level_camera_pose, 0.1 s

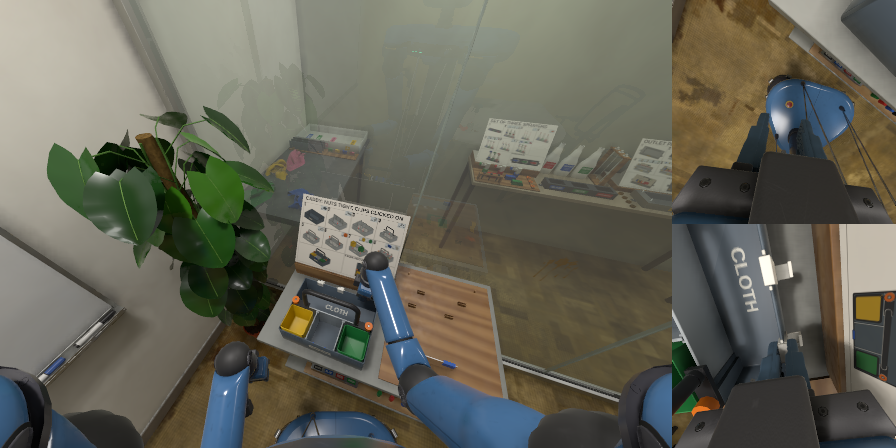R 100 792 410, -9 99 3, 34 0 94, 10. L -234 804 156, 0 100 5, 100 0 10, 36. Base. Camera 936, 0 70 71, 100 0 0
R525698352491599503534500594010 L441701289500600505600500510036 B500500500

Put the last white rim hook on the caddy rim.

R525701352491600503534500594000 L442701289
